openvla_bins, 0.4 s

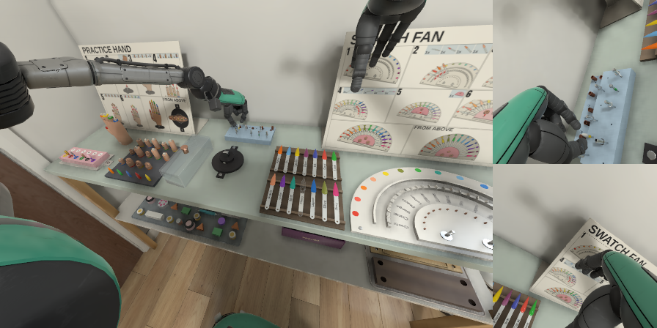R 214 -177 350, 10 70 71, 40 -68 61, 96, tips 15 -12 123, 21 106 124, 4 106 125, -13 107 122, -28 104 102. L -30 -149 636, 8 54 84, -86 46 -21, 5, tips 15 -33 125, 16 -61 125, 6 -44 74, -10 -40 66, -22 -39 60. Camera 404, -10 -70 -71

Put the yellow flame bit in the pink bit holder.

128 128 128 128 128 128 255 128 128 128 128 128 128 128 128 128 128 128 128 128 128 128 129 133 133 128 128 128 13 128 128 128 128 128 128 128 128 128 128 128 128 128 128 128
